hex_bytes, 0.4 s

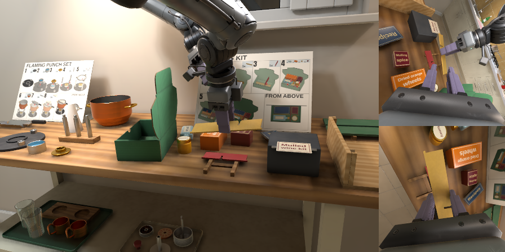R 85 215 697, 12 93 34, 36 -36 86, 39. L 58 132 846, 17 56 -81, -65 -55 -52, 28. Base. Camera 336, -2 30 95, 100 6 0

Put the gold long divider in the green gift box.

801A7C6BD38F606867A2E800800800800800800B50800800800
